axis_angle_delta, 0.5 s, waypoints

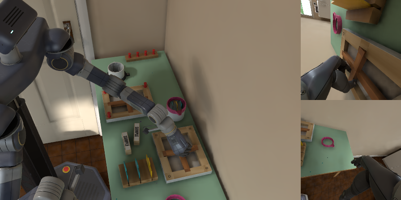R 406 -336 183, -8 16 -98, 97 -20 -11, 96, tips 15 -12 123, 21 106 124, 4 106 125, -13 107 122, -28 104 102. L 658 111 28, 54 41 -74, -38 90 22, 10, tips 16 -29 124, 16 -62 126, 7 -45 63, -10 -43 56, -22 -42 51. Base. Camera 642 -655 1163, -14 66 -73, 98 22 2

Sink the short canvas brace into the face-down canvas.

right position: 0.0 0.1 0.0
left position: 0.1 -0.2 -0.4; rotation: -0.91 -0.40 0.01 7.4; gripper: 0.0; thumb: 0.1 -1.3 -0.3; index: 0.2 1.2 -0.5; middle: 0.0 0.0 0.0; ring: 0.0 0.0 0.0; little: 0.1 0.1 0.1
base: 0.0 0.0 0.0
